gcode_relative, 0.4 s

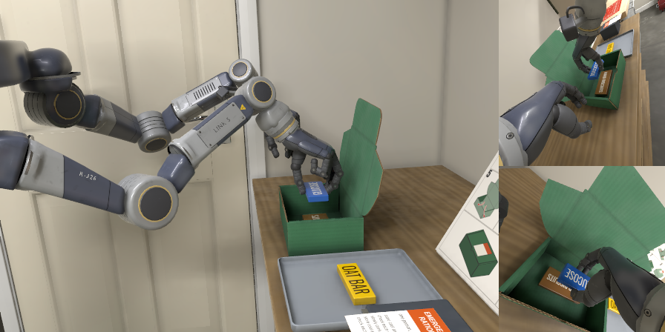R 644 89 924, 4 0 -100, 100 -5 4, 37, tips 15 17 124, 24 68 125, 6 69 126, -10 42 56, -22 41 51. L 593 265 962, 11 -14 -98, -60 78 -18, 34, tips 15 -22 124, 24 -72 125, 7 -71 125, -10 -40 67, -21 -39 59. Base. Camera 472 -860 1247, 3 96 -27, 100 -5 -6

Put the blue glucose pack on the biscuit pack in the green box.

T1 G91 G1 X3.0 Y-0.2 Z-17.4 A0.0 B0.0 C0.5 S21.9
T2 G91 G1 X0.0 Y0.0 Z0.0 A0.0 B0.0 C0.0 S33.9
